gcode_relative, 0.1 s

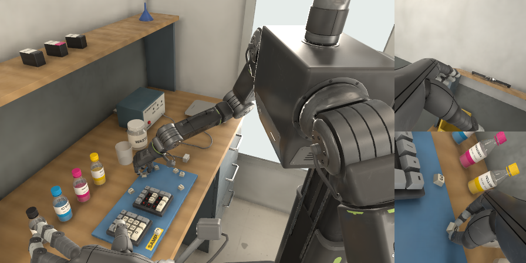R 453 -247 26, 5 -24 -97, 99 16 1, 4, tips 12 27 105, 13 51 106, 5 37 60, -8 34 54, -18 33 48. L 446 283 423, 51 -82 -27, -82 -38 -42, 81, tips 13 10 103, 18 -89 104, 3 -89 105, -11 -90 102, -24 -88 86. Base. Camera 323 513 732, -7 -82 -57, -100 6 3

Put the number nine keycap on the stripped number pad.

T1 G91 G1 X-0.8 Y-0.5 Z4.0 A0.0 B0.0 C0.0 S0.0
